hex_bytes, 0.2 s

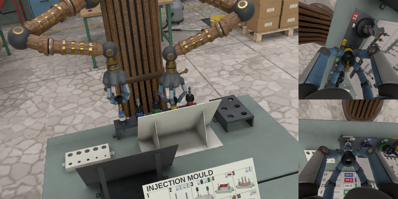R -244 822 1351, 1 100 0, 87 0 -49, 41, tips 0 -29 178, 30 0 178, 0 32 178, -31 0 178. L 46 903 1421, 0 100 0, 99 0 -13, 42, tips 0 31 177, 31 0 178, 0 -30 177, -30 1 177. Base. Camera 1884, -5 53 85, 100 10 0

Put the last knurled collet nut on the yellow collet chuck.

7FC7F388D800800800DD98008008008008008008008008008008008008008008007FD809A8CDD4800800800800800800800800800800800800800800800
